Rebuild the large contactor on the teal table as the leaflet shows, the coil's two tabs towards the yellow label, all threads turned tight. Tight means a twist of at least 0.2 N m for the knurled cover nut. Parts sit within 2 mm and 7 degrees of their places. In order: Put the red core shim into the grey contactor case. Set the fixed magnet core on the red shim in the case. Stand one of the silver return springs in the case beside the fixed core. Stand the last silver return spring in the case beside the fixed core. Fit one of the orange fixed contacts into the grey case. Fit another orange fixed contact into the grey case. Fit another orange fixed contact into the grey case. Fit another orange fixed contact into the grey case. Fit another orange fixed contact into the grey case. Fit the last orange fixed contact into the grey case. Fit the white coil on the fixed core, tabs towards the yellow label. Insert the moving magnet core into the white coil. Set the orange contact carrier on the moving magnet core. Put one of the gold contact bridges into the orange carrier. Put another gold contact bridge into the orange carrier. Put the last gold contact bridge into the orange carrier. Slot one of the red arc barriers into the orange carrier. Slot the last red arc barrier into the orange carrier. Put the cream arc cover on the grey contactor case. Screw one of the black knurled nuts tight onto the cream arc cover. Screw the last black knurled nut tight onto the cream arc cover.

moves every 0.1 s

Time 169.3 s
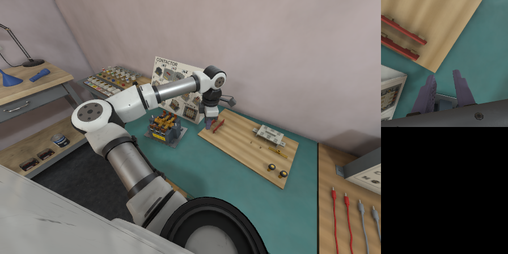C547 R520609353500600500508500400029e442558307 E520547

R554503487500487500500
R554504487500488500500
R554504487500488499500
R554504487500487499500
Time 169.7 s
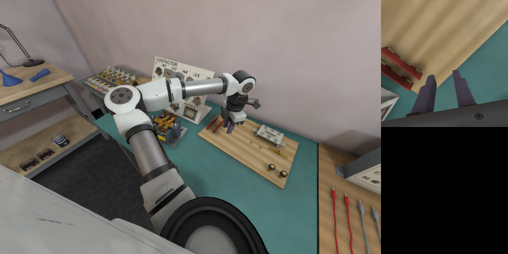C547 R546610346500600499528499404029e457554318 E520547

R553504487500487500500
R554505487501487500500
R554506487501487500500
R554506487500487499500
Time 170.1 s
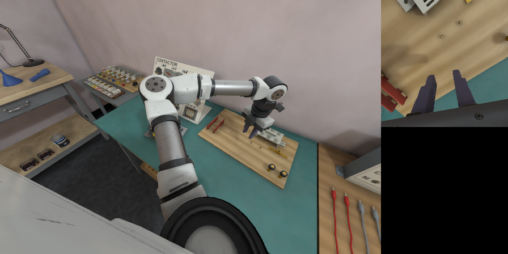C547 R569613340499600500546500411029e477552326 E520547

R553507487500487499500
R553508487500487500500
R552510488500487500500
R551511488500487499500
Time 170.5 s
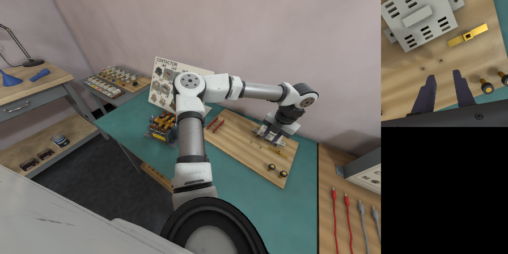C547 R591617335499600499562500422029e499552331 E520547

R545513489501487499500
R538515491501488500500
R527518494500490500500
R517519496500493499500
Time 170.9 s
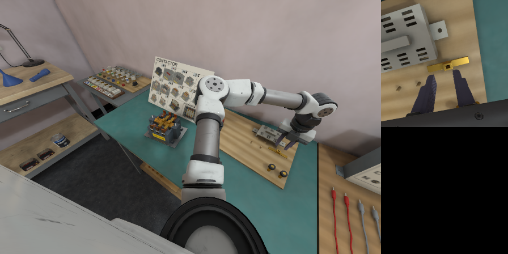C547 R605623331499600499575500433029e515555332 E520547

R507518499500496499500
R502515500
R499509500
R499503499500500500500
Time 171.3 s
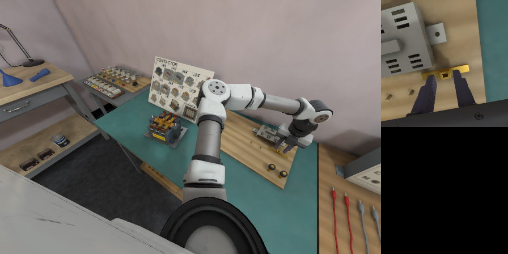C547 R607629331500600499576500435029e517558332 E520547

R500500500
hold
hold
R500503499
R500506499
